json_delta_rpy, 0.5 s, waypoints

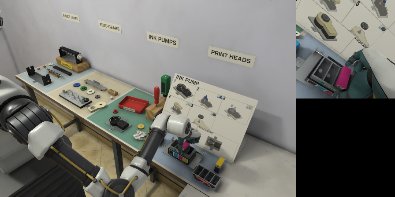R 499 -451 75, 0 1 -100, 100 2 0, 44, tips 15 6 124, 15 87 125, 6 43 71, -10 41 61, -22 40 55. Base. Camera -151 -775 803, 64 53 -55, 63 -78 -2

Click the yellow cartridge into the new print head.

{"arm": {"position": {"x": 9.1, "y": -49.2, "z": 41.8}, "rotation": {"roll": -0.6, "pitch": 0.5, "yaw": -0.7}, "grip": 0.45, "thumb": {"thumb_x": 0.0, "thumb_y": 1.5, "thumb_z": -0.2}, "index": {"index_x": 0.1, "index_y": -0.9, "index_z": 0.0}, "middle": {"middle_x": 0.0, "middle_y": 1.1, "middle_z": 3.2}, "ring": {"ring_x": 0.1, "ring_y": -0.8, "ring_z": 4.9}, "little": {"little_x": 1.1, "little_y": -1.3, "little_z": 3.2}}, "base": {"forward": 0.1, "left": 0.2, "turn_left": 0.0}}
